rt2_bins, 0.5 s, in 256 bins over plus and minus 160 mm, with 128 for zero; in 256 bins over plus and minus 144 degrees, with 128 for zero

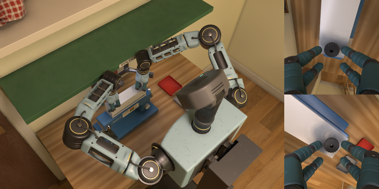R 489 -100 272, 9 -5 -99, 59 -80 9, 35, tips 18 -26 131, 19 26 131, -19 25 131, -19 -25 131. L 501 112 275, 15 8 -99, -98 -12 -15, 35, tips 19 26 131, 19 -26 131, -19 -25 131, -19 25 131. Base. Camera -141 444 1349, 44 -38 -81, -65 -76 0

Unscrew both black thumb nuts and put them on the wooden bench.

0 127 137 128 133 129 97 175 128 128 128 128 128 128 128 128 128 128 128 128 136 125 127 133 130 97 173 128 128 128 128 128 128 128 128 128 128 128 128 128 128 128
